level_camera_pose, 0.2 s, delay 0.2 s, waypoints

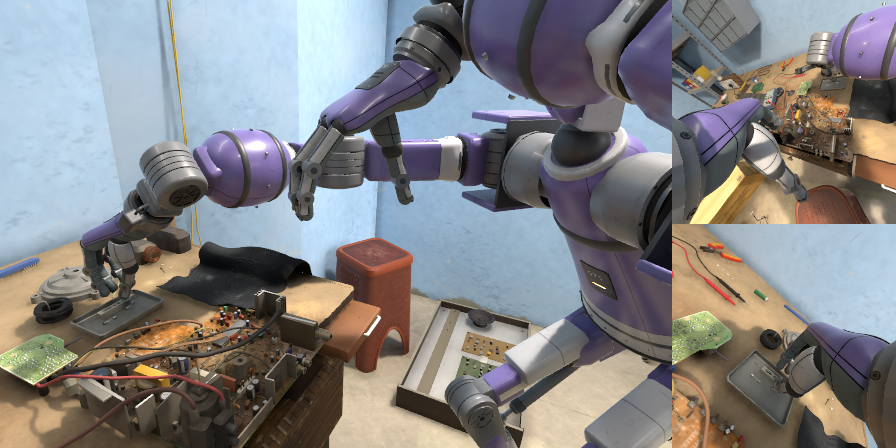R -334 310 526, -9 100 3, -96 -10 26, 14, tips 15 31 124, 21 60 125, 4 61 126, -12 54 121. L 22 121 397, 0 100 0, 95 0 31, 96, tips 15 12 123, 21 -106 124, 4 -106 125, -13 -107 122. Camera 353, 1 35 94, 100 -2 0
R417578382491600503404490526014t500500500i500500500m500500500r500500500 L506530349500600500595500531096t500500500i500500500m500500500r500500500

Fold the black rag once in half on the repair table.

R423573384492600502400493497013t500502500m500500499r500507501 L505530349
